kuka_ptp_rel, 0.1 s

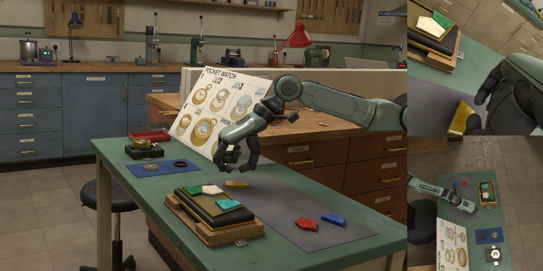R joints 32 10 94 8 -68 -13, 584 -259 36, 1 0 -100, 94 -33 1, 7, tips 22 38 129, 24 75 131, 8 52 89, -13 48 80. Torso joints 780. Base. Camera 1174 583 404, -48 -84 -26, -87 49 6

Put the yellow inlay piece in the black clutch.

PTP_REL {A1 0.11, A2 0.01, A3 -0.39, A4 0.31, A5 0.23, A6 -0.55}
GRIP(20.8)
SET_thumb({thumb_x 0.0, thumb_y -3.0, thumb_z -0.4})
SET_index({index_x 0.0, index_y 3.5, index_z 0.2})
